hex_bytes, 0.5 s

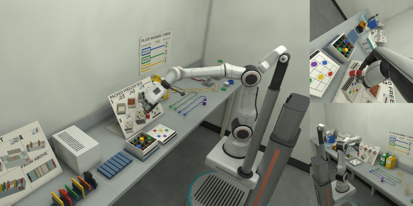R -9 765 1210, -30 90 31, -70 2 -72, 9, tips 21 45 176, 22 87 178, 10 64 89, -15 61 79, -32 60 72. Base. Camera 945, 2 50 86, 100 -4 0

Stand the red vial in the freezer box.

9AFD9D7847A5800740FFF800800800800800800800800800800800800800800800800800800
